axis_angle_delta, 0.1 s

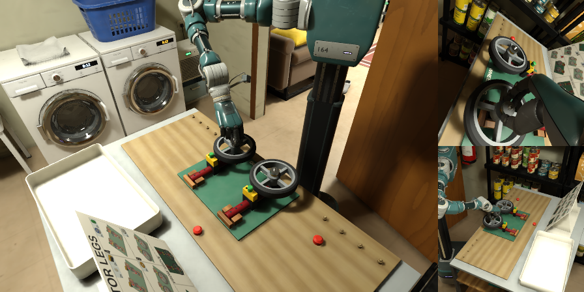R 385 -215 106, 0 -1 -100, 64 77 -1, 19, tips 15 30 124, 24 65 125, 6 63 125, -10 41 57, -22 41 52. Base. Camera 1060 118 703, -67 -39 -64, -47 88 -5

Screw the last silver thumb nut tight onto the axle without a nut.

position: -0.1 0.0 0.0; rotation: 0.00 0.00 -1.00 15.0; gripper: 0.4; thumb: 0.3 1.4 -0.4; index: -0.1 -0.8 -0.2; middle: 0.0 -0.6 -0.2; ring: -0.1 0.1 -0.1; little: 0.0 0.1 -0.1
base: 0.0 0.0 0.0
